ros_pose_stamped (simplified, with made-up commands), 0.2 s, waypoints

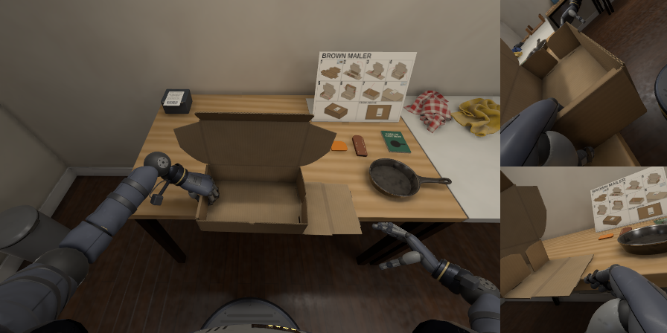R 339 -403 790, 18 83 -52, 97 -8 21, 96, tips 15 -12 123, 21 106 124, 4 106 125, -12 107 121, -28 102 104. L 489 153 797, 2 -4 -100, 5 100 -4, 4, tips 15 -38 123, 19 -56 124, 4 -57 123, -12 -57 120, -28 -57 109. Base. Head 0 52. Camera 122 -1 1464, 62 0 -79, 0 -100 0
right_pose: {position: {x: 0.3392, y: -0.4034, z: 0.7903}, orientation: {x: -0.607, y: -0.627, z: -0.416, w: 0.257}}
right_gripper: {position: 0.0960}
right_thumb: {thumb_x: 0.0150, thumb_y: -0.0123, thumb_z: 0.1230}
right_index: {index_x: 0.0208, index_y: 0.1058, index_z: 0.1241}
right_middle: {middle_x: 0.0036, middle_y: 0.1058, middle_z: 0.1252}
right_ring: {ring_x: -0.0122, ring_y: 0.1071, ring_z: 0.1215}
right_little: {little_x: -0.0275, little_y: 0.1020, little_z: 0.1035}
left_pose: {position: {x: 0.4886, y: 0.1532, z: 0.7969}, orientation: {x: 0.025, y: 0.999, z: -0.021, w: 0.008}}
left_gripper: {position: 0.0035}
left_thumb: {thumb_x: 0.0147, thumb_y: -0.0378, thumb_z: 0.1228}
left_index: {index_x: 0.0194, index_y: -0.0560, index_z: 0.1241}
left_middle: {middle_x: 0.0040, middle_y: -0.0567, middle_z: 0.1233}
left_ring: {ring_x: -0.0122, ring_y: -0.0572, ring_z: 0.1203}
left_little: {little_x: -0.0283, little_y: -0.0566, little_z: 0.1089}
base: {forward: 0.0000, left: 0.0000, turn_left: 0.000}
head: {pan: 0.001, tilt: 0.906}

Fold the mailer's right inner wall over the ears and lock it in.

right_pose: {position: {x: 0.3421, y: -0.4021, z: 0.7537}, orientation: {x: -0.599, y: -0.622, z: -0.426, w: 0.270}}
right_thumb: {thumb_x: 0.0157, thumb_y: -0.0116, thumb_z: 0.1236}
right_index: {index_x: 0.0208, index_y: 0.1059, index_z: 0.1244}
right_middle: {middle_x: 0.0036, middle_y: 0.1060, middle_z: 0.1251}
right_ring: {ring_x: -0.0121, ring_y: 0.1073, ring_z: 0.1214}
right_little: {little_x: -0.0277, little_y: 0.1040, little_z: 0.1022}
left_pose: {position: {x: 0.4867, y: 0.1537, z: 0.7866}, orientation: {x: 0.021, y: 0.999, z: -0.024, w: 0.000}}
left_gripper: {position: 0.0003}
left_thumb: {thumb_x: 0.0200, thumb_y: -0.0691, thumb_z: 0.1069}
left_index: {index_x: 0.0196, index_y: -0.0399, index_z: 0.1170}
left_middle: {middle_x: 0.0044, middle_y: -0.0510, middle_z: 0.1205}
left_ring: {ring_x: -0.0120, ring_y: -0.0557, ring_z: 0.1197}
left_little: {little_x: -0.0272, little_y: -0.0554, little_z: 0.1085}
head: {pan: -0.002, tilt: 0.906}
